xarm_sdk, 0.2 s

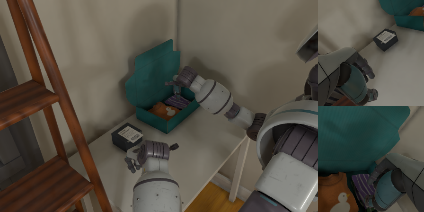R 793 -240 157, 12 -12 -99, 71 -68 17, 30, tips 21 33 153, 30 83 155, 6 83 154. L 565 289 143, 4 -2 -100, -99 12 -5, 29, tips 21 -33 153, 30 -83 155, 5 -83 154. Base. Camera 7 776 999, 55 -60 -58, -74 -67 -1
right.set_servo_cartesian([792.8, -240.1, 157.5, 170.1, 0.0, 46.4])
right.set_gripper_position(212)
right.move_thumb(21.2, 33.1, 153.2)
right.move_index(30.1, 82.8, 154.9)
right.move_middle(5.8, 83.4, 154.5)
left.set_servo_cartesian([564.5, 288.8, 143.0, -177.4, -0.8, -97.1])
left.set_gripper_position(208)
left.move_thumb(20.8, -33.4, 153.0)
left.move_index(30.0, -83.0, 154.6)
left.move_middle(5.5, -82.8, 154.3)
base.move(0.0, 0.0, 0.0)

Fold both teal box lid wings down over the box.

right.set_servo_cartesian([795.4, -252.5, 168.5, 169.6, 0.0, 47.9])
right.set_gripper_position(214)
right.move_thumb(20.9, 33.3, 153.2)
right.move_index(30.0, 82.9, 154.9)
right.move_middle(5.9, 83.5, 154.4)
left.set_servo_cartesian([574.6, 280.2, 154.0, -177.0, -0.4, -96.6])
left.set_gripper_position(216)
left.move_thumb(21.7, -32.4, 153.0)
left.move_index(29.9, -82.2, 154.6)
left.move_middle(5.5, -83.8, 154.3)
base.move(0.1, 0.0, 0.0)
